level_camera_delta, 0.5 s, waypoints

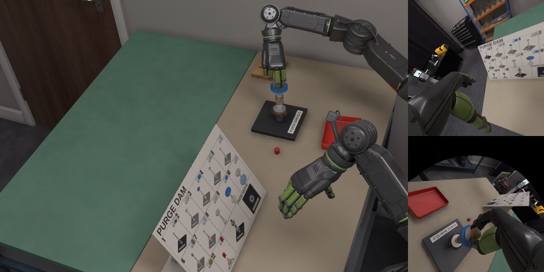R 122 1266 1512, 0 100 0, 2 0 -100, 17, tips 15 32 124, 24 64 125, 6 64 126, -10 42 56, -22 42 51. L 131 1095 861, 0 100 0, 98 0 21, 96, tips 15 12 123, 21 -106 124, 4 -106 125, -13 -107 122, -28 -104 102. Base. Camera 1459, -7 70 71, 99 10 0

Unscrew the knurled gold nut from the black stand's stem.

R500498498499478500485t501520493i498490497m499489495r501499501l501499501 L501500499 B500500500
